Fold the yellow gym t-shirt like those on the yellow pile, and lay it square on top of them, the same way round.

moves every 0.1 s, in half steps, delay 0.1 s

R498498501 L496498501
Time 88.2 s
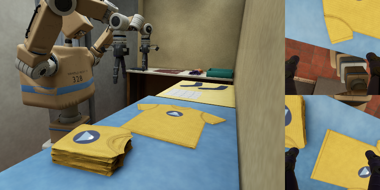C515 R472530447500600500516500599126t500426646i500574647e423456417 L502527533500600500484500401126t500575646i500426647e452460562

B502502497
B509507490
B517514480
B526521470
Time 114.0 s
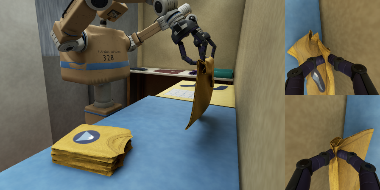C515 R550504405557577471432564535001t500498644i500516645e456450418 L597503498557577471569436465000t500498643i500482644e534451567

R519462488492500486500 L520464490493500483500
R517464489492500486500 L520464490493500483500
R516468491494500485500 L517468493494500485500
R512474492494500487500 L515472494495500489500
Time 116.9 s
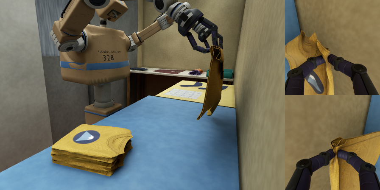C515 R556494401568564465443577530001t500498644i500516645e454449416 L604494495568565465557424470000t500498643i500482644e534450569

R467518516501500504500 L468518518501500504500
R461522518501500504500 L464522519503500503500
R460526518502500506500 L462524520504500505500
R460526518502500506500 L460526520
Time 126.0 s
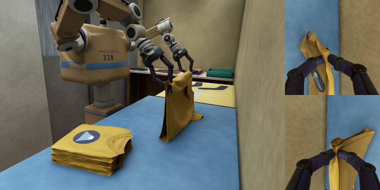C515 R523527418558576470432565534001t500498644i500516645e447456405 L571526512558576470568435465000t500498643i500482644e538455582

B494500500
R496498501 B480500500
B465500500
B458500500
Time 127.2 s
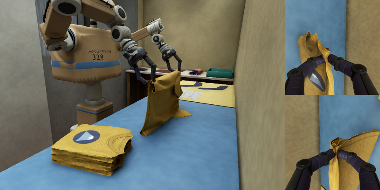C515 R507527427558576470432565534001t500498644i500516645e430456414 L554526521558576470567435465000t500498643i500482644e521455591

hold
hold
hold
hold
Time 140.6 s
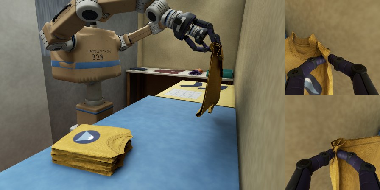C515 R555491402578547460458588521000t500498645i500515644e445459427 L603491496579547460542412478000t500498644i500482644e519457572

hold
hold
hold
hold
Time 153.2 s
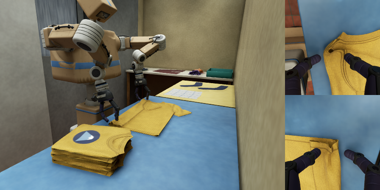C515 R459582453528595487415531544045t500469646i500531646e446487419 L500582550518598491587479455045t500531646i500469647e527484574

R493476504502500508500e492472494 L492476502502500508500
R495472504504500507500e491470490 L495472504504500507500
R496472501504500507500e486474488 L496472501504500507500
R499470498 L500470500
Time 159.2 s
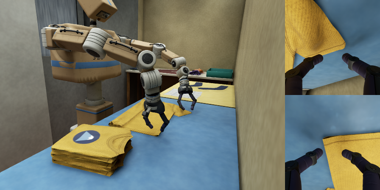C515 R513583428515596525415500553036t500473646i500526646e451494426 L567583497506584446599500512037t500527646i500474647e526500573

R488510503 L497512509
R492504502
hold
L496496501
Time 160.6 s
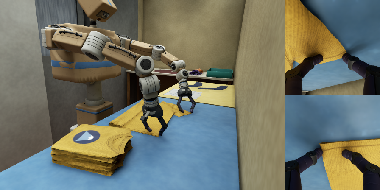C515 R513587429516596525415500553036t500473646i500526646e451496427 L567587498507584446599500512037t500527646i500474647e525502572

L498502499
R496502501
Ri500502501
hold
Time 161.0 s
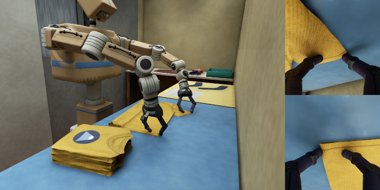C515 R513587429516596525415500553036t500473646i500526646e451496427 L567587498507584446599500512036t500527646i500474646e525503571

Li500499500
hold
Rt500505500i500497501 Lt500496500i500504500
Ri500496501
Lt500495500
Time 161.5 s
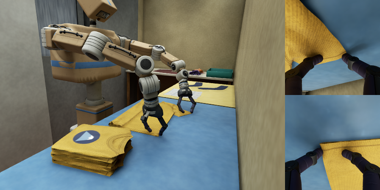C515 R513587429516596525415500553032t500476646i500525646e451496427 L567587497507584446599500512033t500525646i500475646e525503571

Rt500505500i500496500 Lt500495500i500504500
Rt500505500i500495500 L496504501t500495500i500504500
Rt500505500 Lt500495500i500504500
Rt500505500i500496500 Lt500495500i500504500
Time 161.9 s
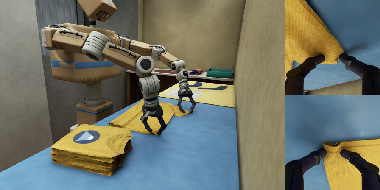C515 R513587429516596525415500553024t500481646i500521646e451496427 L568587497507584446599500513025t500521646i500479646e524503571

Rt500505500i500496500 Lt500495500i500504500
Rt500505500i500496500 L492504502t500495500i500504501
Rt500505500 Lt500494500i500499501
Rt500505500i500496501 Li500498500
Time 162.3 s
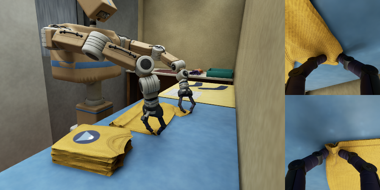C515 R513587429516596525415501553016t500486646i500518646e451496427 L568587497507584446599500513018t500517647i500482647e525503571

Rt500505500 L492504502t500494500
Rt500505500i500496501 Lt500494499
Rt500506500i500495500 Lt500493499
Rt500506500i500495500 Lt500494499
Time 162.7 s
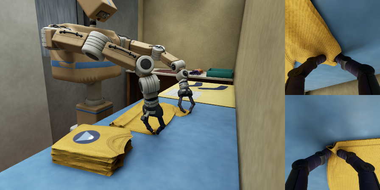C515 R513587429516596525415500553007t500491646i500515647e451496427 L568587497507584446599499513015t500511646i500480646e525503571

Rt500506500i500495500 Lt500494500
Rt500506500i500495500 L492504502t500495500
R492502502t500506499i500494500 Lt500495500
Rt500513493i500482492 Lt500494500
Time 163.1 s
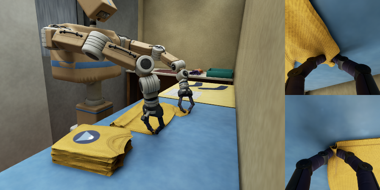C515 R513586429516596525415501553002t500495648i500513648e451496427 L568587497507584446599499513010t500506646i500480646e525503571

Rt500525485i500465480 Lt500494500
Rt500533477i500455467 Lt500489494i500517494
Lt500478486i500534484
Lt500473479i500543473
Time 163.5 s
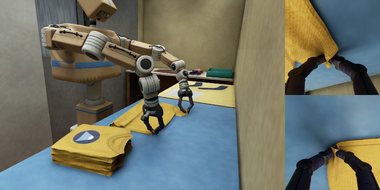C515 R513586429516596525415500553000t500496647i500513647e451496427 L567587497507584446599500513000t500501645i500484645e524503571

Li500541475
L494504502
Lt500473481
R494504500
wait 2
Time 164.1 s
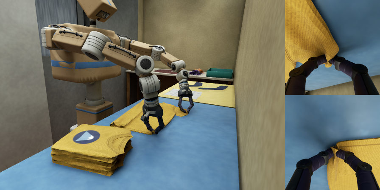C515 R513586429516596525415500553000t500496647i500513647e451496427 L567587497507584446599500512000t500501645i500484645e524503570

hold
hold
L494504502
hold
hold
R494502500
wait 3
R492500502 L492500502502502499500
R492498502498500499500 L492494502504504499500
R490494503495498497500 L490486503504504499500
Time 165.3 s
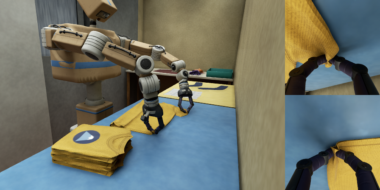C515 R513586429516596524415501553000t500496647i500513647e450496426 L567587497506584446599500511000t500501645i500484645e524502570

R488488503495498497500 L488474503506506498500
R487482504493496496500t500530479i500458471 L485464506508510498500t500478485i500534481
R489476505492496494500t500525485i500465479 L481460508508512498500t500483490i500527488
R487476504492494494500t500520489i500473486 L478462511508512498500t500488494i500519493
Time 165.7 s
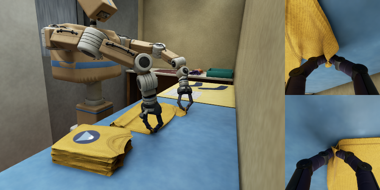C515 R511584429518596520414506551001t500495647i500513647e447492421 L565581498504586450600498505001t500501645i500484645e526497572

R487478506492494494500t500518491i500476488 L476462511508512498500
R487482506490494495500 L476464511508510498500
R487482506493496496500 L476466509510510497500
R487484506492496494500 L472466510509514495500
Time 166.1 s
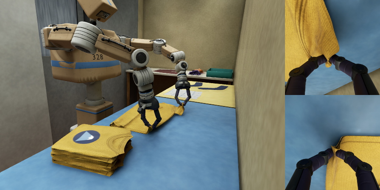C515 R509580430521597515412512547001t500495647i500513647e444488417 L560574500503589455600496497001t500501645i500484645e527490574

R485484506492494494500 L470464511509516495500i500520492
R483484507489494493500 L467464514508516493500t500487493
R484484509489496493500 L463464515508516493500
R484484509491496492500 L457464517508516491500
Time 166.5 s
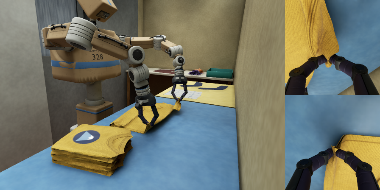C515 R507577431526596509412520542001t500495647i500513647e440486413 L554567503503592460599491486001t500501645i500484645e527483577

R483486507491496492500 L455466518508516491500
R483486507491496492500 L453468518508518493500
R483488507489494493500 L453470518508518493500
R481490508489494493500 L451476519508518493500
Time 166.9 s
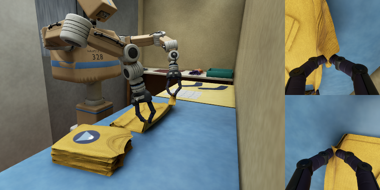C515 R504575432531595503412527538001t500495647i500513647e437483411 L545561506504593465595486473001t500501645i500484645e527476581

R481492508491496492500 L451482519508516491500
R482494510491496492500 L451488519508518491500
R484498509489496493500 L451496519510518491500e494478495
R483500507488496493500 L451502517509518489500
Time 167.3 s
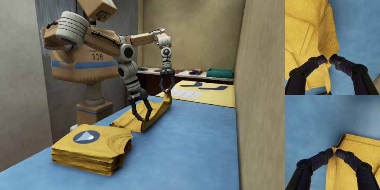C515 R501574434536593498412535533001t500495647i500513647e435483409 L536559510506595469590482461001t500501645i500484645e526472582

R481502508488496493500 L449508517507516489500
R481502508489496493500 L447512518507516489500
R482504510489496493500 L447516518507518489500
R482504510488496493500 L446520516507518489500
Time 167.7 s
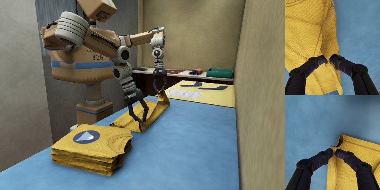C515 R498575435541591491413542527001t500495647i500512647e435483409 L525562514511596473583477449001t500501645i500484645e526470580

R484506509488498493500 L448522515507518489500
R487506506488498493500 L453524516507518488500
R491506505490496495500 L458522514507516488500
R493506506490496495500 L462524511505514490500
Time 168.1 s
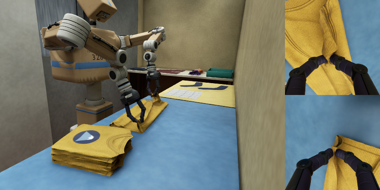C515 R496577436545588485415548521001t500495647i500512647e437485410 L516567517516596476573473438001t500501645i500484645e525472575

R495508504490498495500 L466524512505512490500
R497508503490500495500 L468526512503510491500
R499510502491500497500 L469528509503508491500
R499510502491500497500 L474530510504508493500
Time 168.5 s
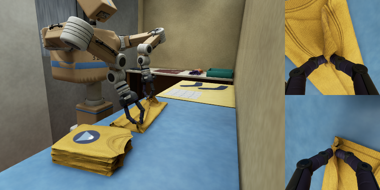C515 R495579436548585479416552517001t500495647i500512647e439487412 L510573519520595478567470432001t500501645i500484645e524475567

R497512503491500497500 L476532509504508493500
R497510503493500496500 L479528506502508493500e490518467
R499508502493500496500 L485524505502506493500e491518471
R498506501 L490516503501504496500e497518482
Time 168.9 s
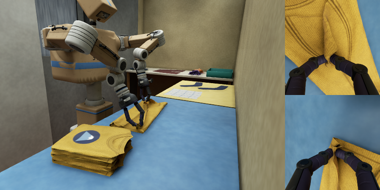C515 R495582436550583474418555514001t500495647i500512647e442490415 L506579520524595479561468428001t500501645i500484645e522479561

R499502502496500499500 L493510504501502496500e498516492
L495506504e498510494
hold
hold
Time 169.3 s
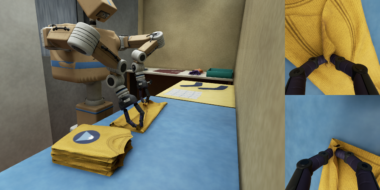C515 R495582437551582473418555513001t500495647i500512647e443490416 L505581520526594479560467427001t500501645i500484645e521481559

hold
hold
L499496502
R502498501
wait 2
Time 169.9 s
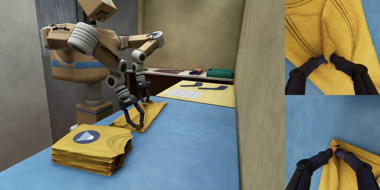C515 R496582436550582473418555513001t500495647i500512647e443490416 L505581521526594479560467427001t500501645i500484645e521481559

hold
R498496501500498500500t500515492i500478490 Lt500490494i500517493
Rt500501496i500491495 L498498501498500501500t500503498i500507497
Rt500484499i500508499 Lt500520501i500494501
R499498502502500499500t500478499i500516500 L499498502t500526501i500488501
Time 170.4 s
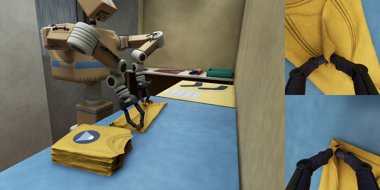C515 R496582436551582474417555513002t500493646i500511646e442490415 L505581520525594478560467427002t500504645i500486645e522481559

R499496502505500503500t500477500i500519501 L499498502501498504500t500524501i500485502
R497496503507500508500t500488500i500512501 L497498503502498508500t500512500i500491501
R497494503508502512500t500497500 L496496501503496510500t500503500
R497494503508504512500i500501500 L494494502503496512500
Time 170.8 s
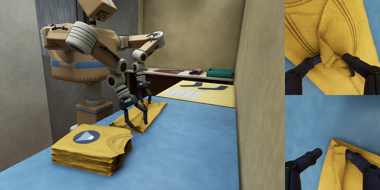C515 R495582437547585476415551515041t500470646i500528647e442489414 L505581521522595479562470428040t500529646i500473646e523481561

R494492502508504512500 L495494504503496510500
R492494502506502513500 L495496504505496509500
R493494504506502513500 L492496502505496509500
R493494504508502512500 L492496502503498510500
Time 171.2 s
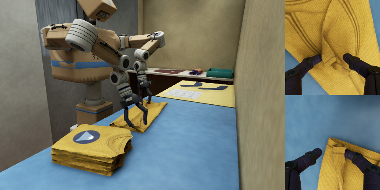C515 R494582437539590480412543519040t500471646i500528647e442487415 L504581521516597483566477429040t500529646i500473646e523480563

R491494505508502512500 L493496504503498510500
R490494503508502512500 L491496505503496512500
R491496505508504514500 L491498505505494511500
R491498505509504516500 L490498503505494511500
